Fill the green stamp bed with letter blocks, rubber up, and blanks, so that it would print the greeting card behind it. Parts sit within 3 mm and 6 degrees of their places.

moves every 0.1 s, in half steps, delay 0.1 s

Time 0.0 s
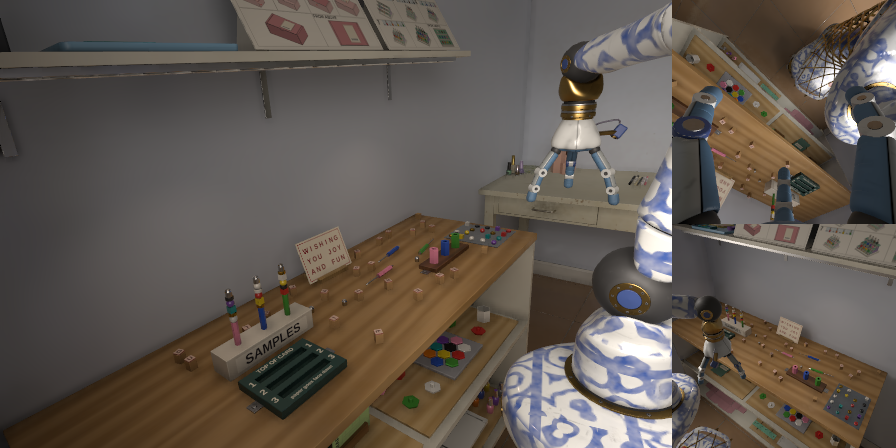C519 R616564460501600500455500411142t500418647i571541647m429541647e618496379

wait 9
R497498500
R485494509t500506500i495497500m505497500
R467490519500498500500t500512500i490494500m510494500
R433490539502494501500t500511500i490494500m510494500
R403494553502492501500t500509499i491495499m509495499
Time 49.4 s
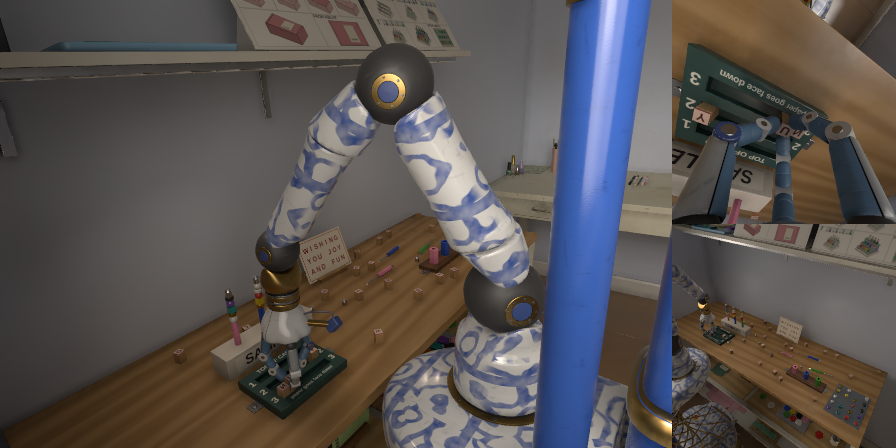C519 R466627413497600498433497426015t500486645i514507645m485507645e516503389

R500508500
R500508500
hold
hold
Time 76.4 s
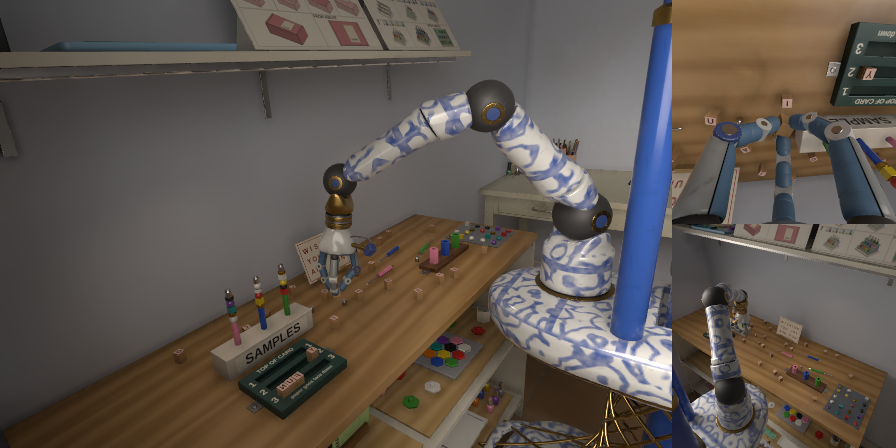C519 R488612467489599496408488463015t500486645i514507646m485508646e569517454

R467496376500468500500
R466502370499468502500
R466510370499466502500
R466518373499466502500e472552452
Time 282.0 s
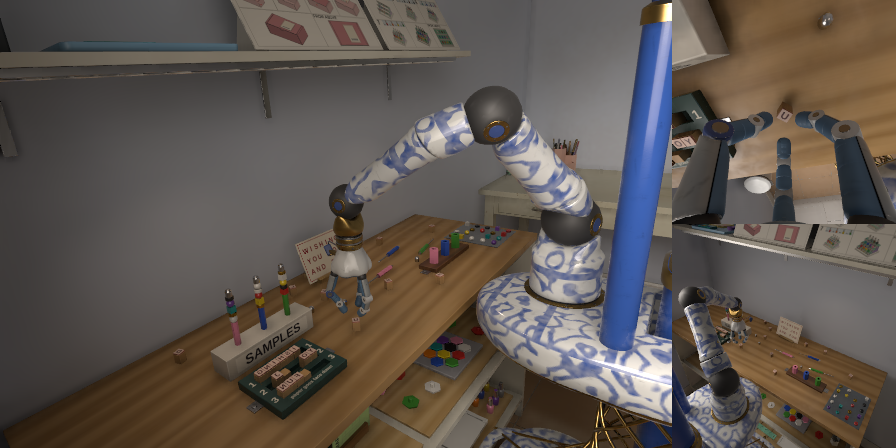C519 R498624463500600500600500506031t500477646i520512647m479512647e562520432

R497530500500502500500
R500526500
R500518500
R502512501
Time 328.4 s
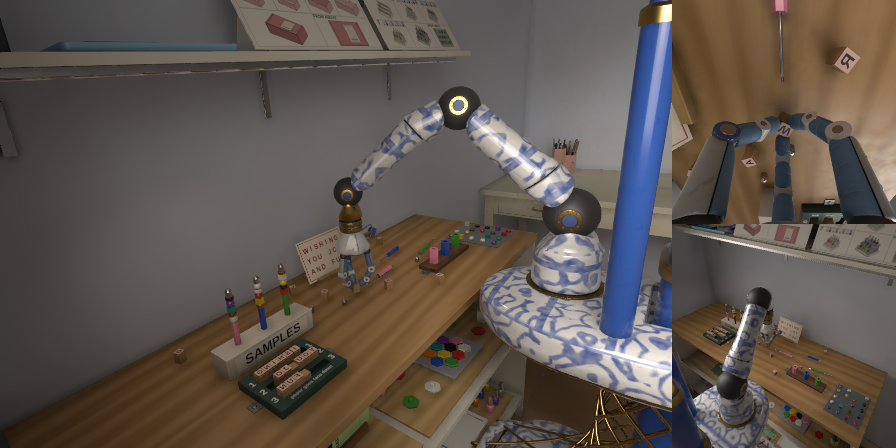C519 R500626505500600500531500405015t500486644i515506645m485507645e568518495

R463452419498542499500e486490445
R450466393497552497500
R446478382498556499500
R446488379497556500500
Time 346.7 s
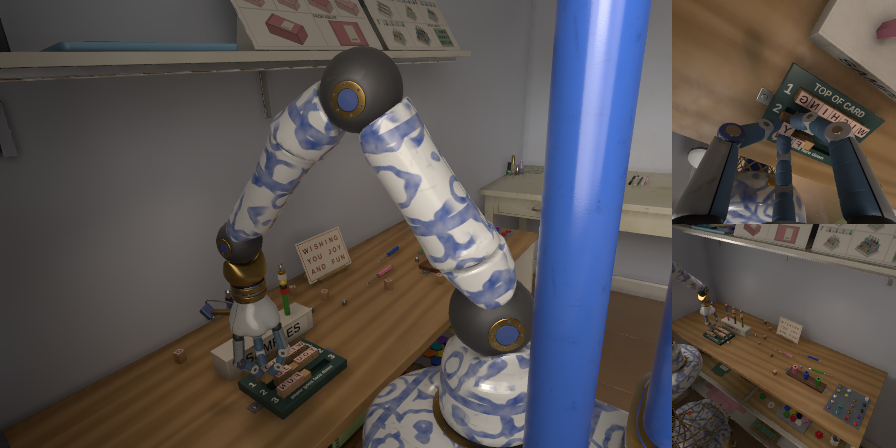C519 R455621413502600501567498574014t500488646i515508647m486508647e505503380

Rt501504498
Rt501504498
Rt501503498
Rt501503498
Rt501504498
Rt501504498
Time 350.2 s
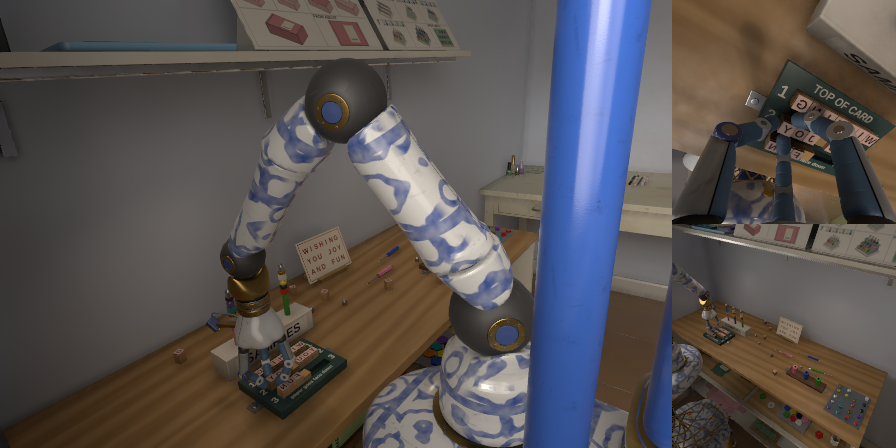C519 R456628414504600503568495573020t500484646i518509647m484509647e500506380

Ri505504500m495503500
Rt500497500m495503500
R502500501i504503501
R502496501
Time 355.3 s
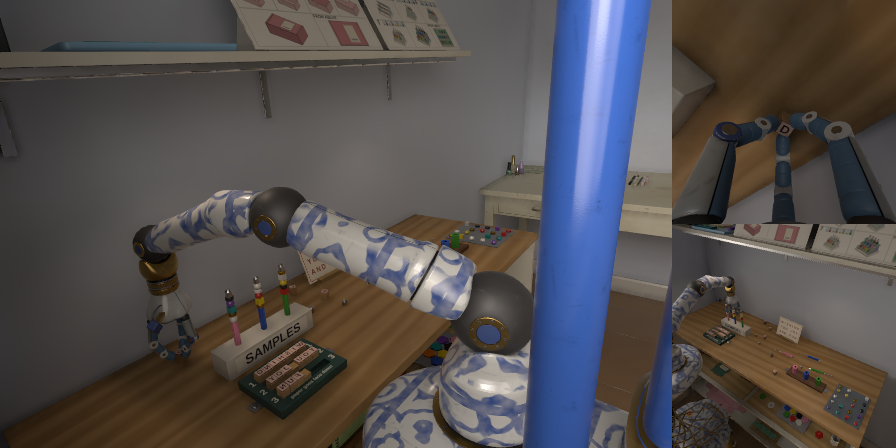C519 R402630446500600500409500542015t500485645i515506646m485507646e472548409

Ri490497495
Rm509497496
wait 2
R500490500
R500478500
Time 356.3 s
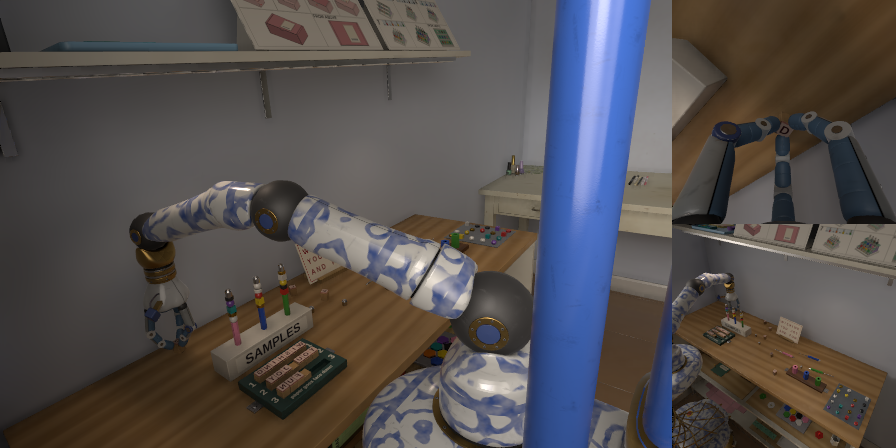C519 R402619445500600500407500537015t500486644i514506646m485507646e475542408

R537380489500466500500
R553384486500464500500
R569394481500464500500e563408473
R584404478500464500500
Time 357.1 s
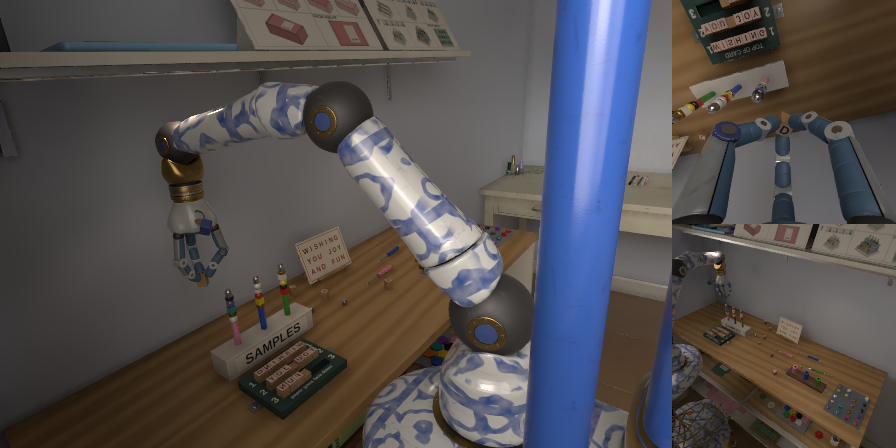C519 R431579437498600500401498487015t500486645i514506646m485507646e506506397

R623506468500464497500
R619528467500464497500
R612552469498464499500
R602572472498464499500i490498496
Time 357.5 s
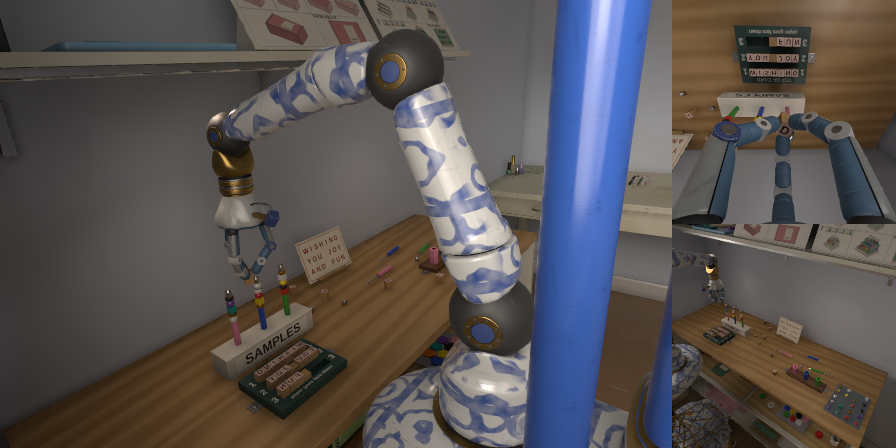C519 R456582430498600499408498462015t500486645i514506646m485507645e526497388

R586590477498464499500
R568604483500464500500
R548614488500464500500
R533616491501466498500i490497495
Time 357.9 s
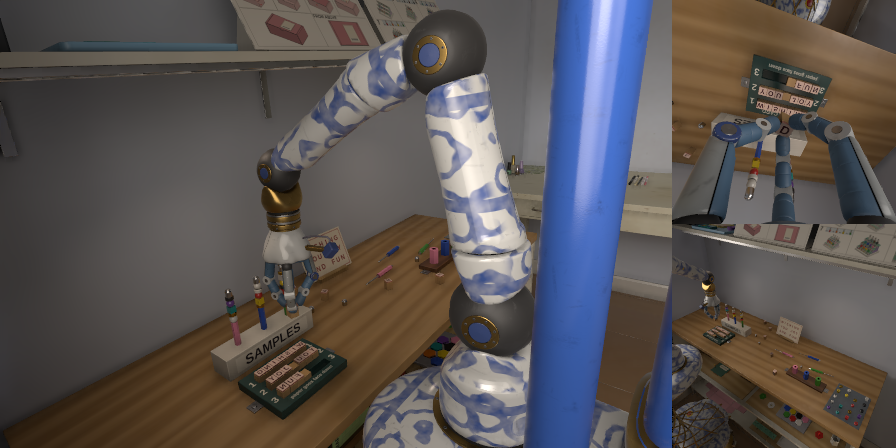C519 R472602425497600498421497439015t500486645i514507646m485507645e529496387

R519602495501474498500
R510582498500484500500
R503552500500492500500
R501528498
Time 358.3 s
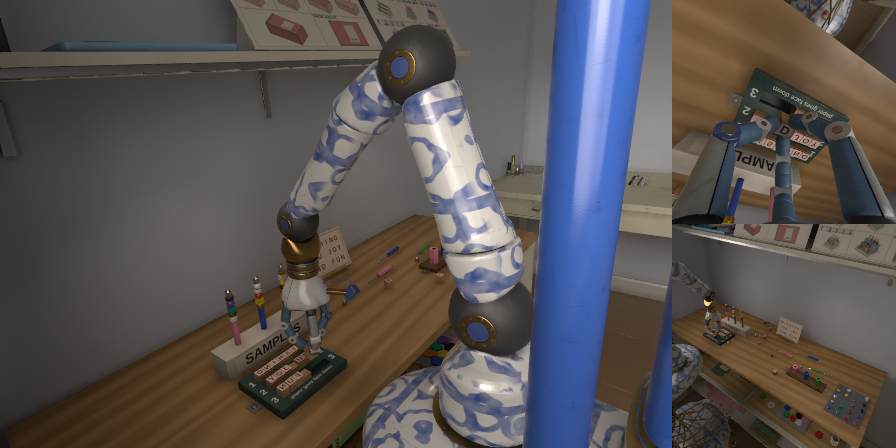C519 R476622424498600497432497427015t500486645i514507645m485507645e521499394

R500510500
R500502500
hold
hold
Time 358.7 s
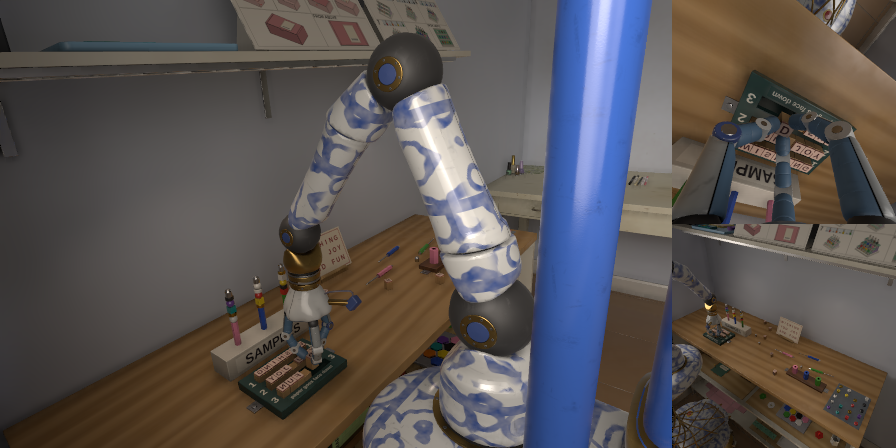C519 R476624424498600497433497426015t500486645i514507645m485507645e520499394

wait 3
R498500499
R500502497i490498496
R498504496
R498506493501500498500
R498506493
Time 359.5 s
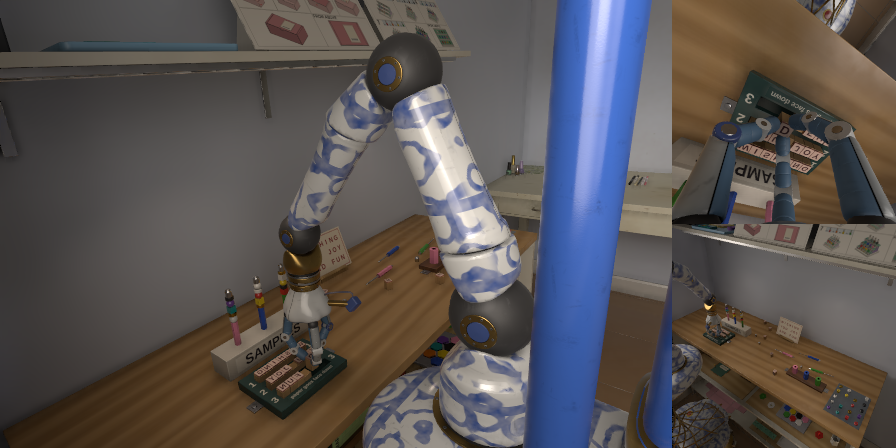C519 R476624423498600498433497426015t500486645i514507646m485507645e519500394

R498508496m510498496
R500510497
R498510499i489498495
R498508499
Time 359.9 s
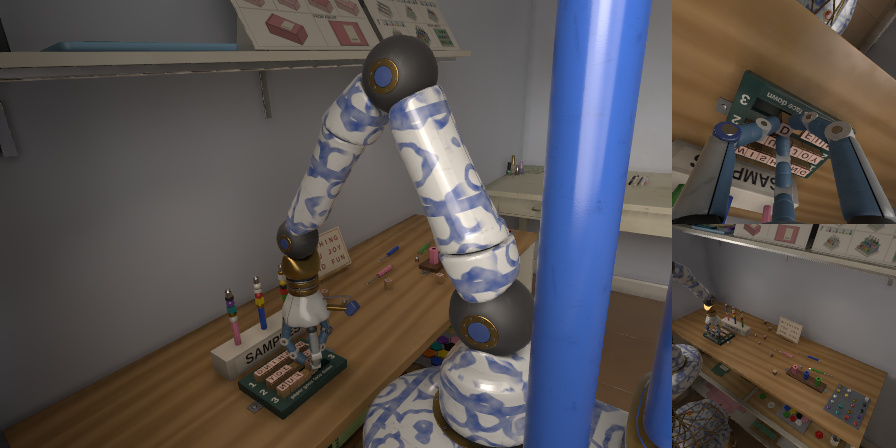C519 R475626422499600498433498426015t500486645i514507646m485507645e518500395

R498506499
R501504498
R500502500
hold
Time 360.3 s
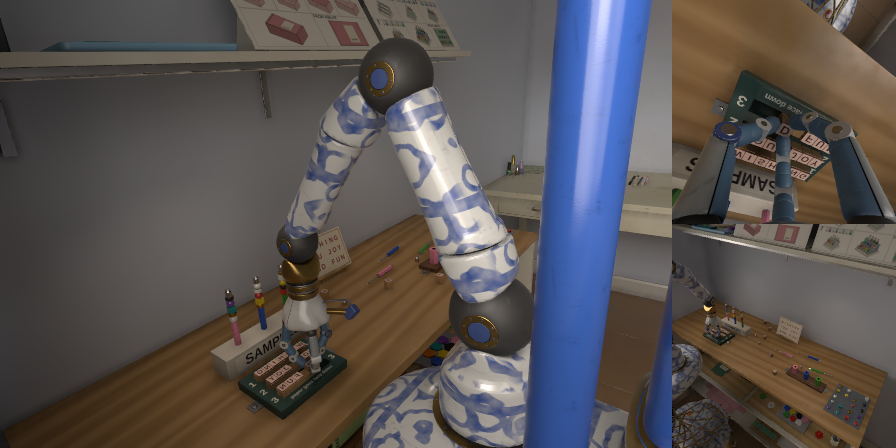C519 R475628422499600498433498426015t500486645i514507646m485507645e517501395

R500500500
hold
hold
hold
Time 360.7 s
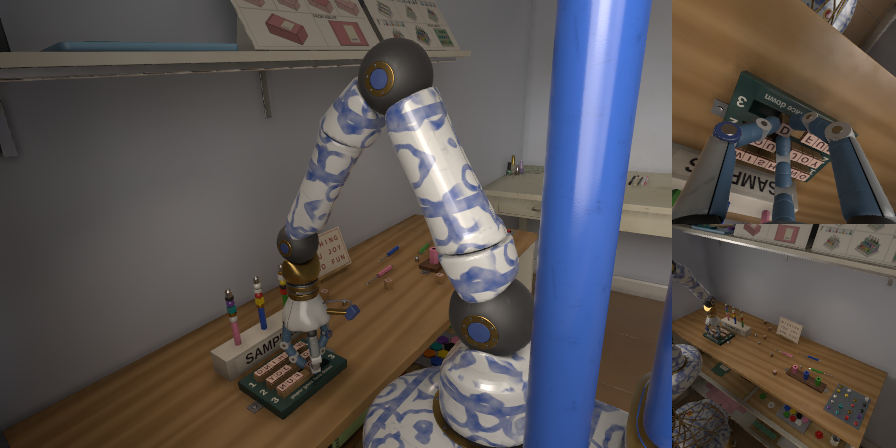C519 R475628422499600498433498426015t500486645i514507646m485507645e517501395

Rt500501499i495499498m505499498
Rt500499500i499500500m501500500
Ri501500500m499500500
Rt500498500i501501500m499501500
Rt500498500i502501500m498501500
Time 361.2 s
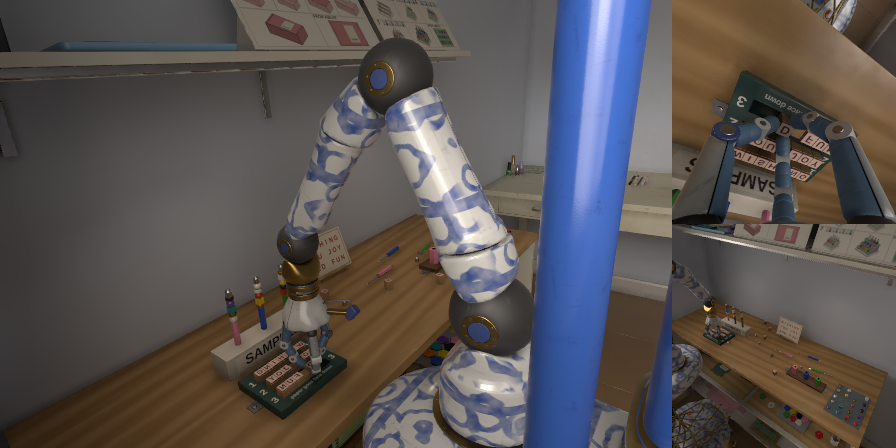C519 R475628422499600498433498426018t500485645i516508646m484508646e517501395

Rt500498500
Rm499501500
Rm499501500
R500496500
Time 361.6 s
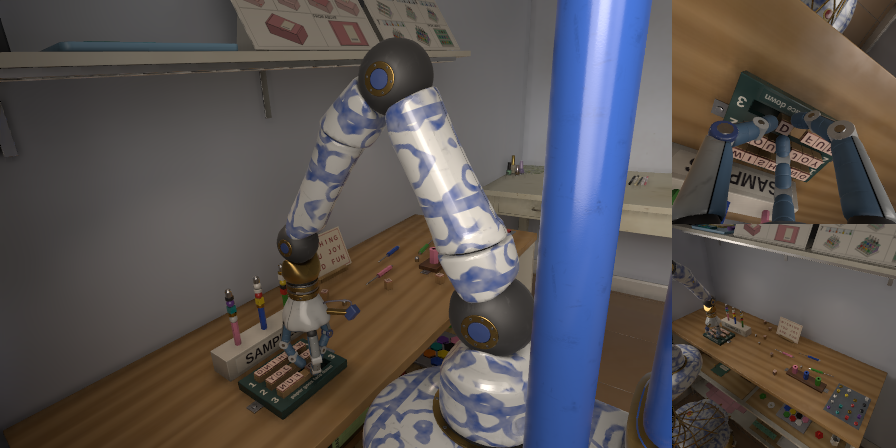C519 R475628422499600498433498426021t500483645i517508646m483508646e517501395

R500492500
R500484500t500498501i500501500
R500478500t500497501i501502500m500501500
R500474500498502499500t500495501i503503500m498502500
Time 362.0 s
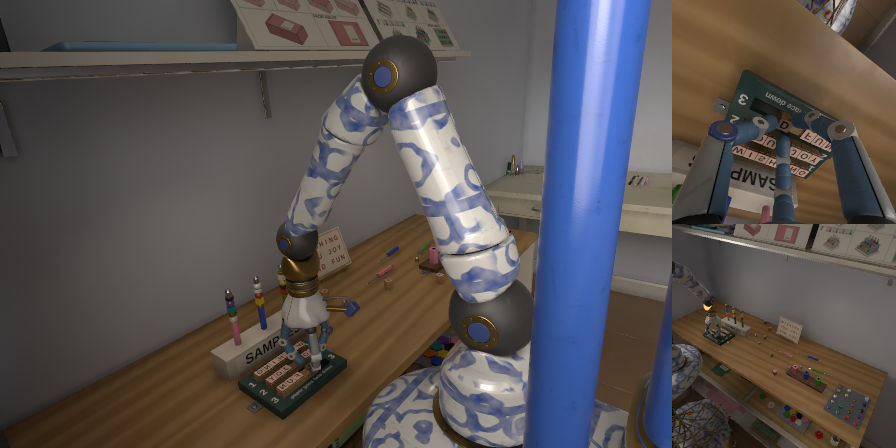C519 R475625422499600498433498426023t500482645i517509646m482509646e519500394

R500474500498504499500t500495501m498502501
R496454505497512500500m498502501
R495422509494526501500
R492396519492540501500
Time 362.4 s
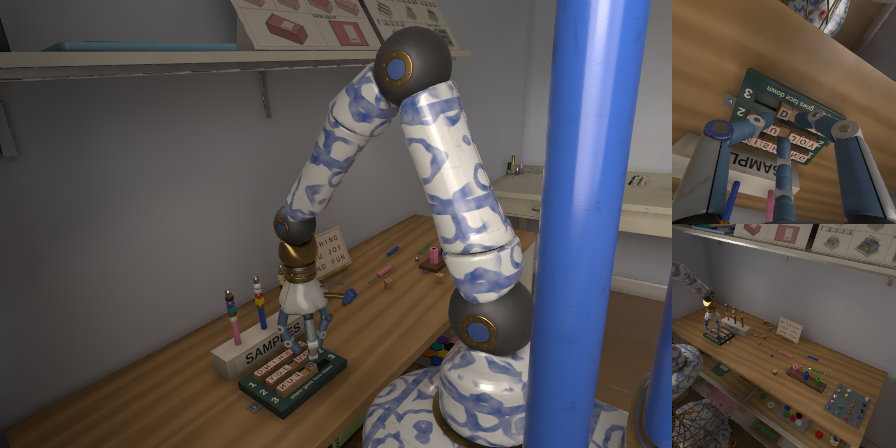C519 R475615423499600496426497433030t500477646i520511646m480511646e525497390

R485384534492548501500
R476386552489552501500
R468396569489552501500
R461412584489552504500
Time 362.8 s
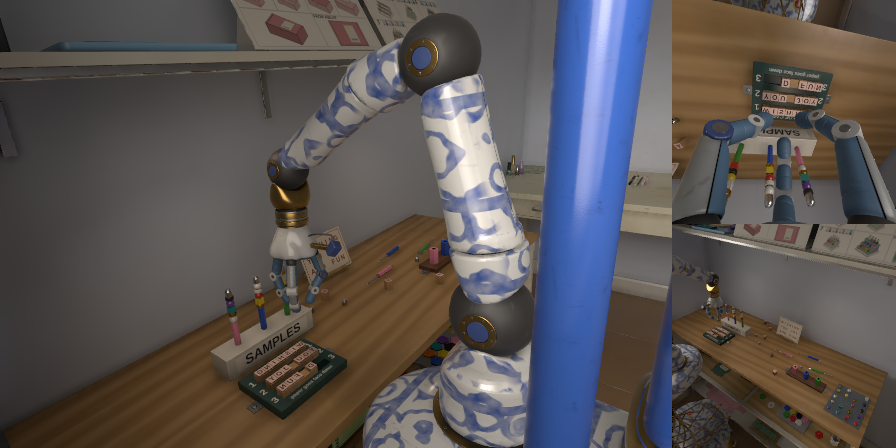C519 R470591433495599491407492464030t500477646i520511646m480511647e529496389

R455428597491554505500
R452446608491554505500
R448464615492554507500
R446484618494554508500
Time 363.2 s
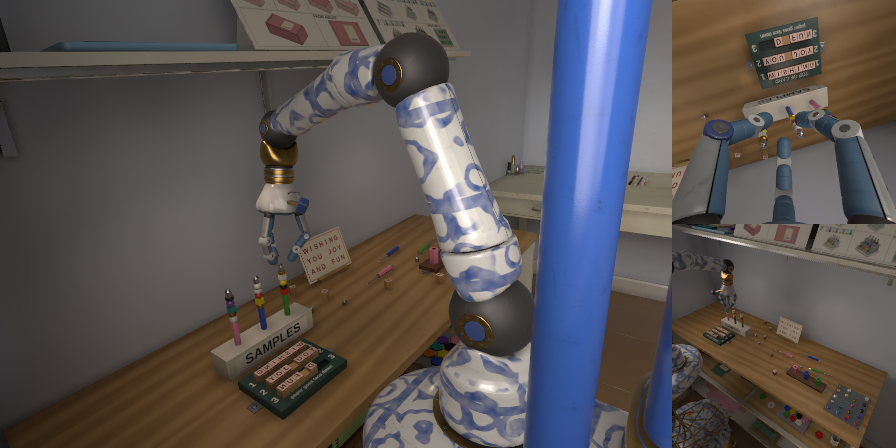C519 R460579454488598487401488502030t500477646i520511646m480511647e520501401

R445502620495554509500
R445522620495554509500
R446538615497554510500
R452558608497554510500
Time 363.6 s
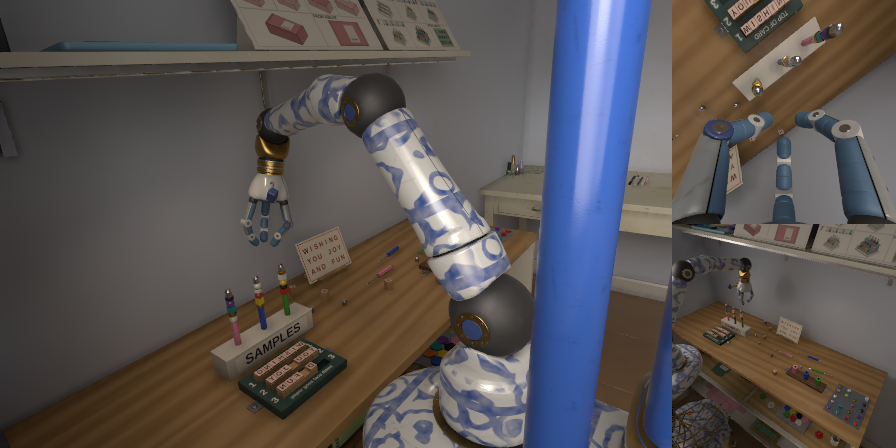C519 R449582478478597490409483539030t500477646i520511646m480511647e509513417

R455574597498554512500e458566556
R461592587500554513500
R467604573501554511500
R475614557501554511500
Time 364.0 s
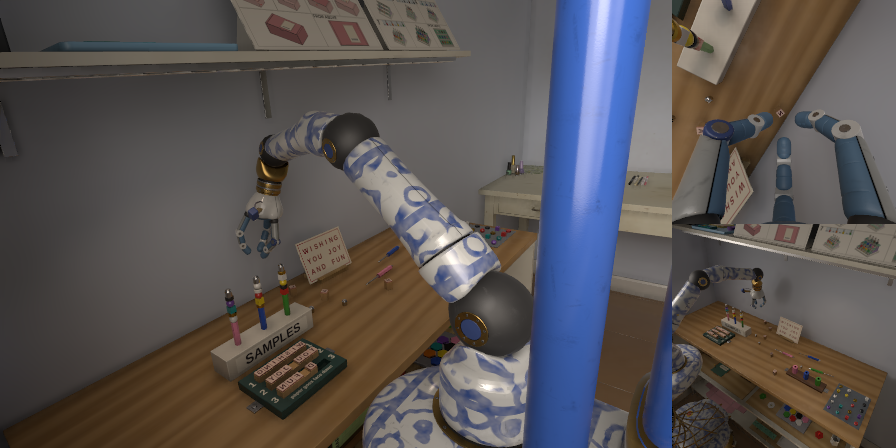C519 R441599496469595498432479570030t500477646i520511646m480511647e501527427

R482622542504554511500
R490608525505546509500
R496580512502532507500
R499546504502520504500
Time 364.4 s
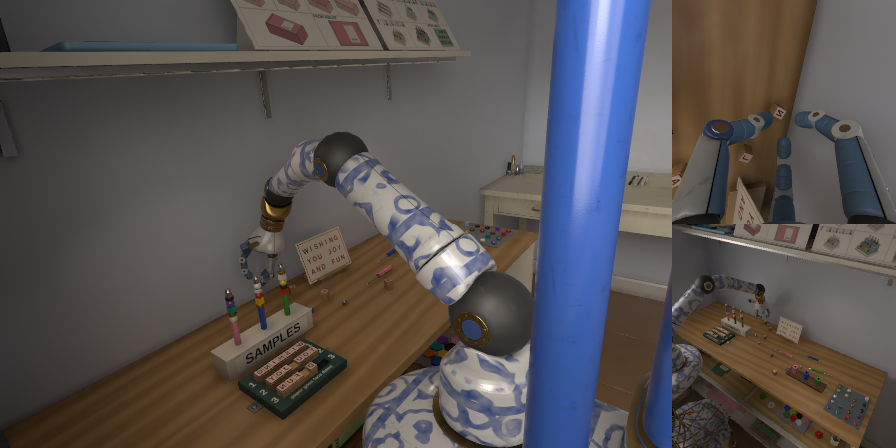C519 R438620502464593510458475587030t500477646i520511646m480511647e497532429

R502520501
hold
hold
hold
hold
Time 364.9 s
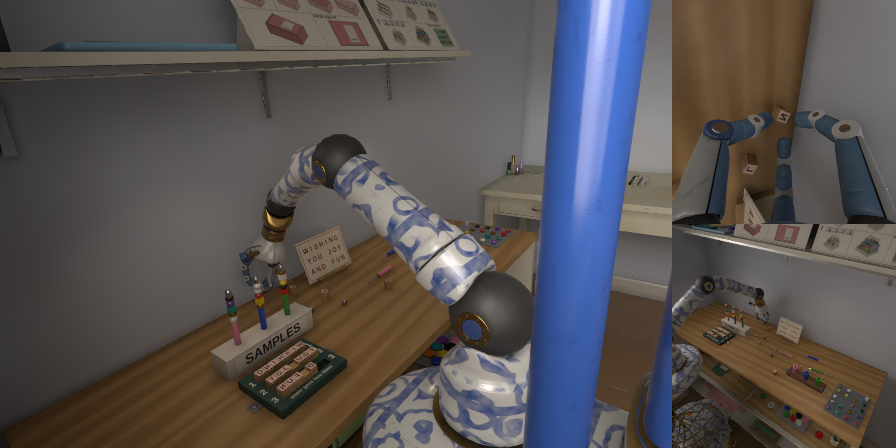C519 R438623502464593512461474588030t500477646i520511646m480511647e497532429

R499508502
R499518502
R496528502
R494530501501502498500
R493530502
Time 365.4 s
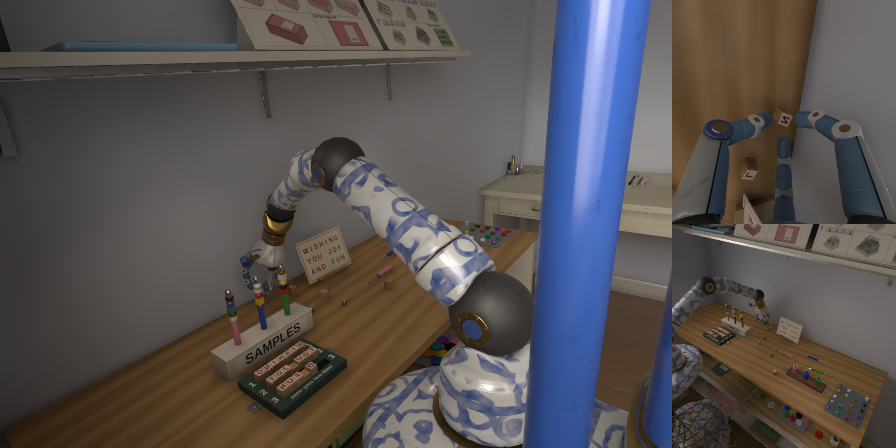C519 R437627503464593512461474588030t500477646i520511646m480511647e496535430

R493526502
R495518503
R496512502
R497506500
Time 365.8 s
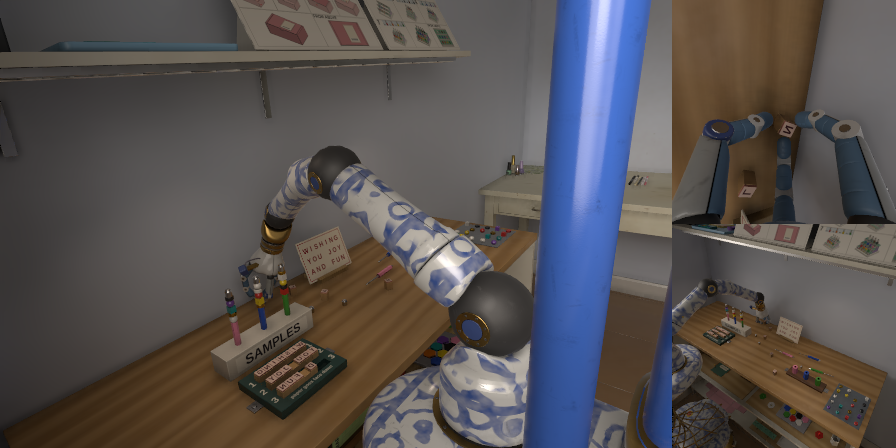C519 R436632503465593513462474589030t500477646i520511646m480511647e494538431

hold
hold
Rt500505500i496498500m505497500
Rt500510500i491495500m510494500
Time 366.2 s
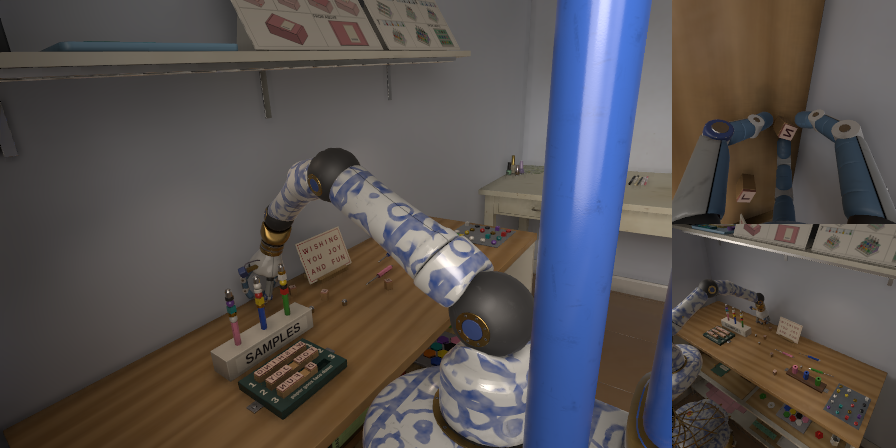C519 R436632503465593513462473589029t500478646i520511646m481511647e494538431

Rt500511500i490495500
Rt500501499i498499499m503499498
Rt500501498i495498496m506498496
Rt500504496i490495493m510495493
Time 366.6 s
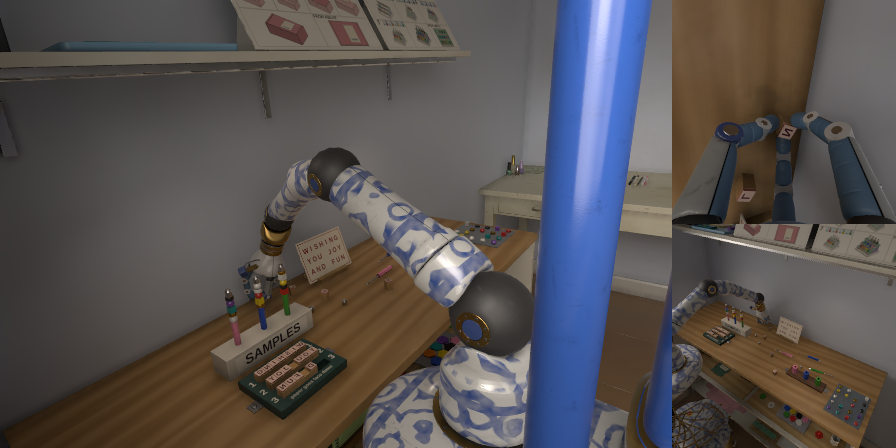C519 R436632503465593513462473588018t500484646i516508646m485508647e494538431

hold
Ri491496496
Ri492497496
hold
hold
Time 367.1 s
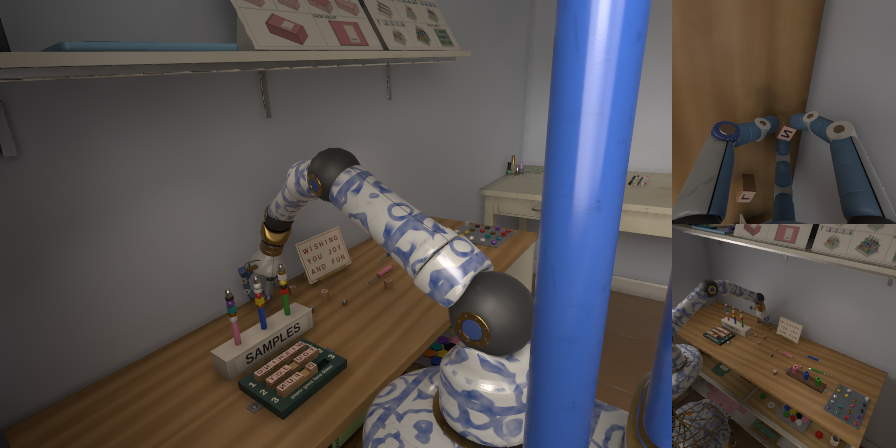C519 R436632503465593513462473588016t500485645i515507645m486507646e494538431

R500492500m509497495
R503484497
R510472490501500498500
R522466482503500493500m509497496
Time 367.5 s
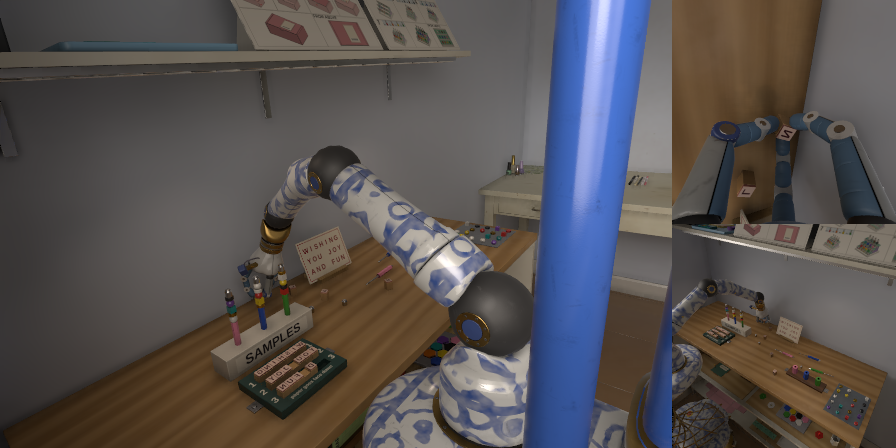C519 R437629502465593513462473588016t500485645i515507645m486507645e495536430

R539472467505500484500
R548488459508500478500
R535508472506500479500
R515522491504500485500
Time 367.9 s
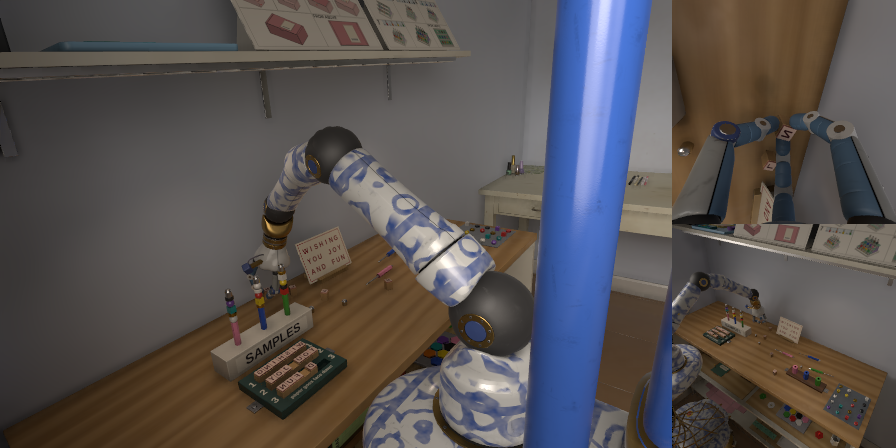C519 R445626496477596518458474587016t500485645i515507645m486507645e494528422

R502526501i491498497
R500518500
R500508500m510497496
R500504500
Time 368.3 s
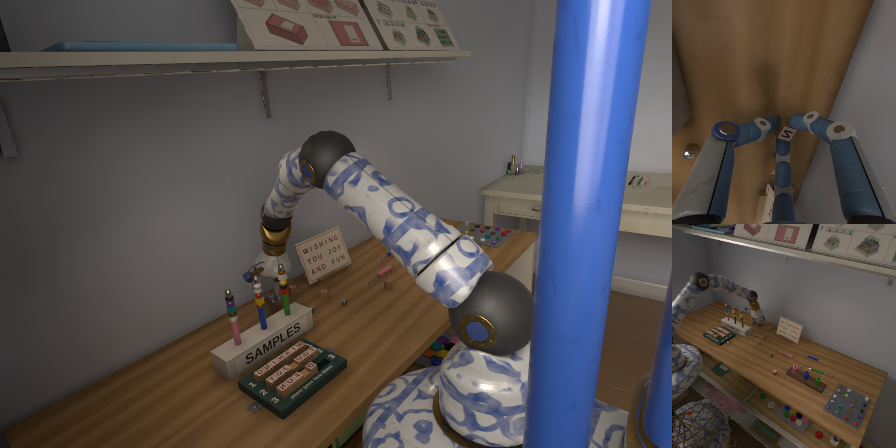C519 R445630496480596518458475587016t500485644i515508645m486507645e492530422

hold
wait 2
R500500500
R500504500m510497495
R500506500502498501500
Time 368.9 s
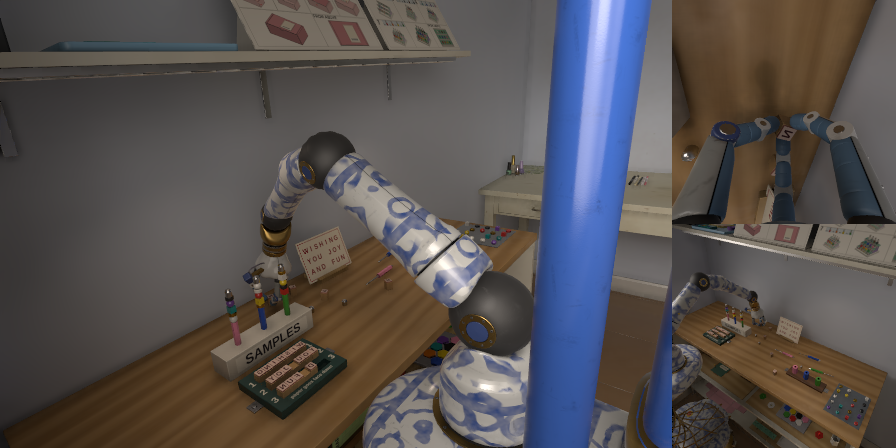C519 R445631496480596518458475587016t500485644i515508645m486507646e492530422

R500508500
R501508498i491497496
R501508498
R500506500
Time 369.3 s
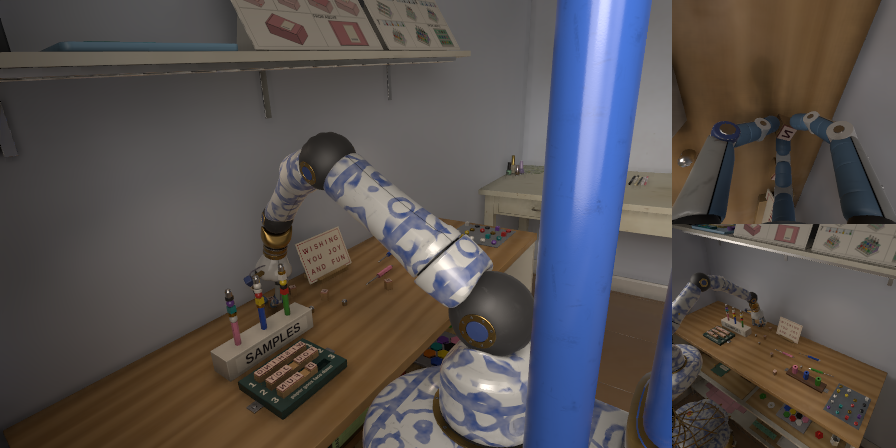C519 R445633496479596518457474586016t500485644i515508645m486507645e492531423

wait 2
Rt500502499i493498497m508498497
Rt500501500i498499499m503499499
Rt500499500i501500500m499500500
Rt500499500i501501500m499501500
Rt500498500i501501500m498501500
Rt500497500i502502500m498501500
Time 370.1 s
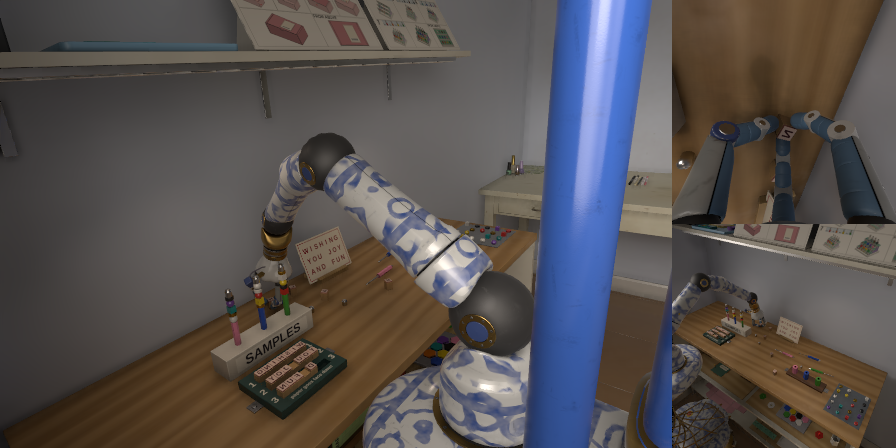C519 R445633496479596518457474586019t500484645i517508646m484508646e492531423

Rm498502500
Rt500498500m498502500
R500498500t500497501i501501500m498502500
R500490500t500496502i501502501m498502501
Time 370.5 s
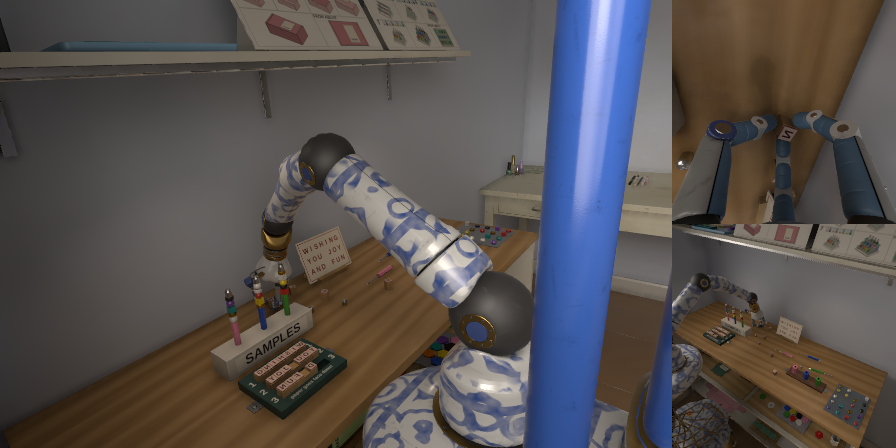C519 R445633496479596518457474586024t500481645i519510646m482509646e492531423

R500482500500498500500i501502501m498502501
R502468501500486497500t500497501
R502458501497470495500
R499454502495446491500
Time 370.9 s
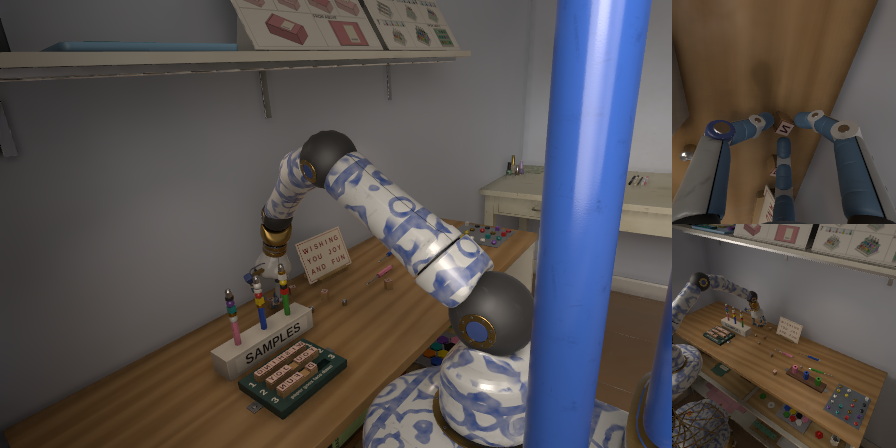C519 R445628496479596517451475583030t500477647i520511647m480511647e494529423

R499456502494424488500i501500500e515514530
R497460503495410483500
R497462503498406483500
R497472503501406483500
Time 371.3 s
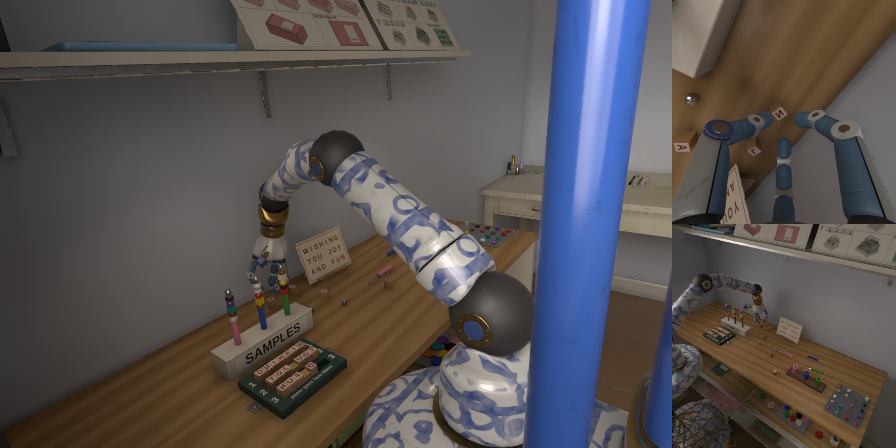C519 R445619496484599503412484545031t500477647i520511647m480511647e496533429

R497484500503406484500
R496506499505408484500
R497522500507414485500
R497526500506434489500
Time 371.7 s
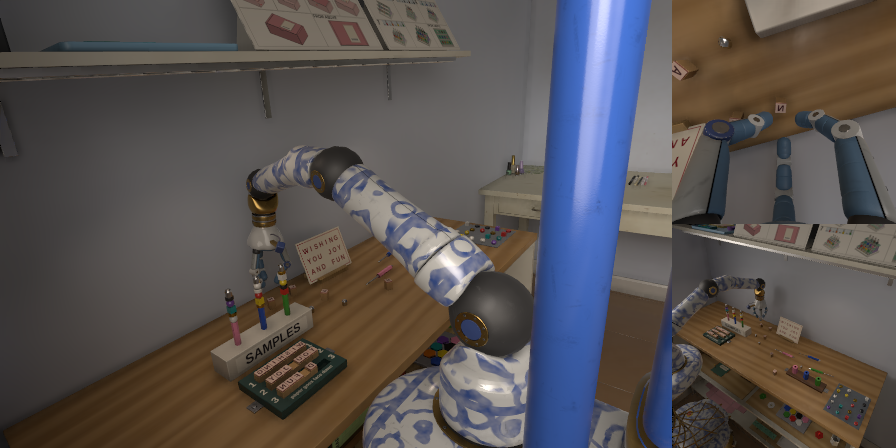C519 R445618496496600498402495480031t500477647i520511647m480511647e494541433

R499518502505456494500
R500508500504478498500
hold
hold
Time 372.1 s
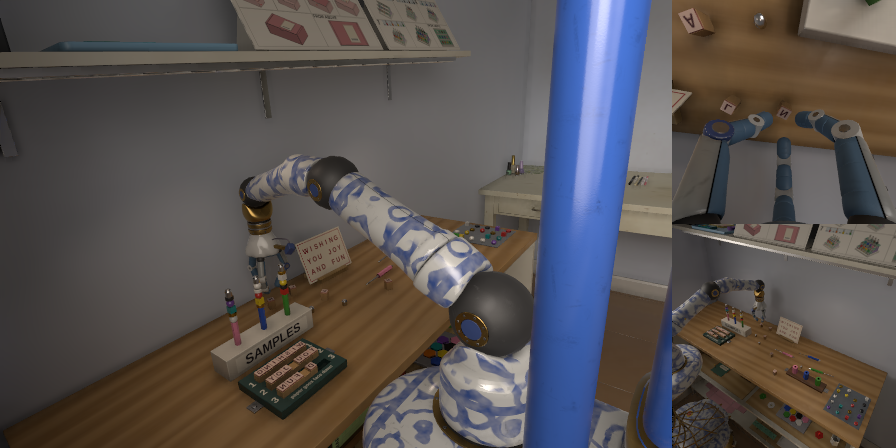C519 R445621497500600500411500454031t500477647i520511647m480511647e494542433

hold
hold
R502506501
R503516503
R504526501498502499500
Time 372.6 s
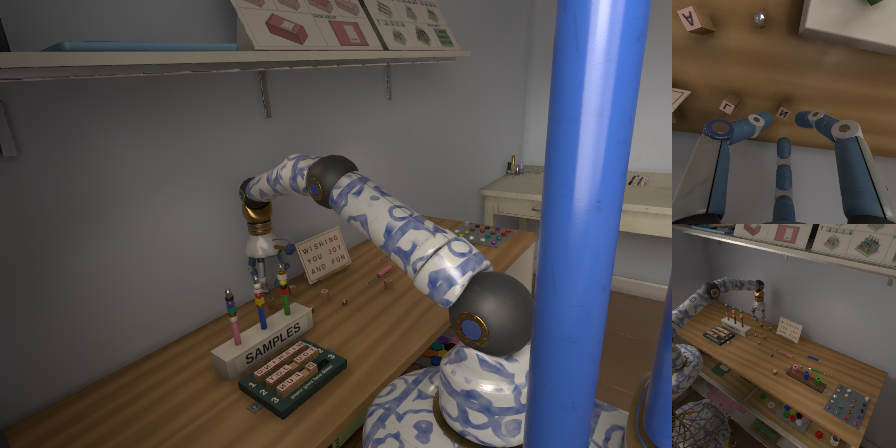C519 R445622497500600500411500454031t500477647i520511647m480511647e494542433

R504532501
R503530503
R502526501
R500520500
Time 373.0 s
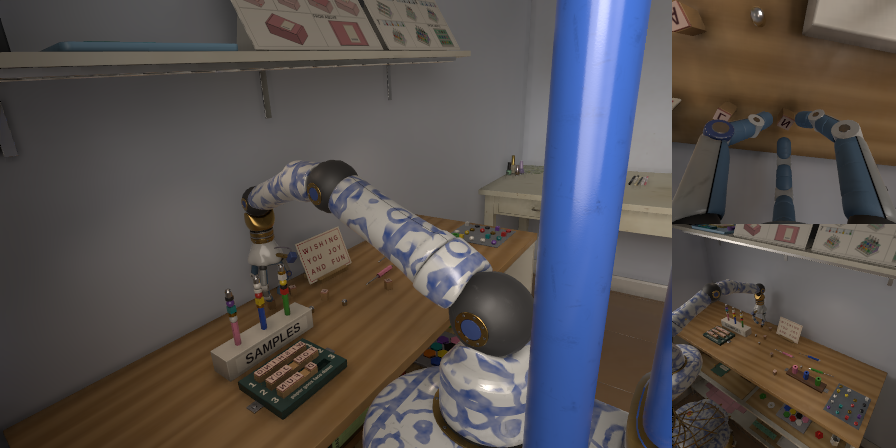C519 R446628497500600499411500455031t500477647i520511647m480511647e493545434

R500514500
R500506500
hold
hold
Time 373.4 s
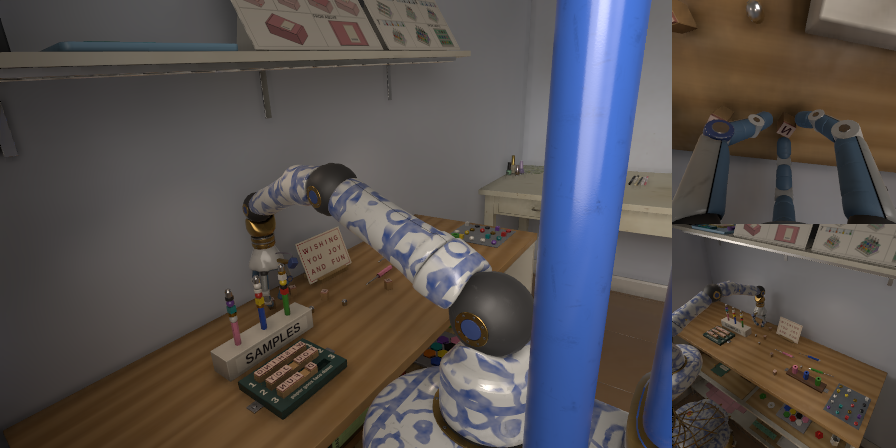C519 R446631497500600499411500455031t500477647i520511647m480511647e493545435

Rt500506500i495498500m505497500
Rt500511500i490495500m510494500
Rt500511500i490494500
Rt500503499i495497498m505497498
Rt500502497i493496495m508497495
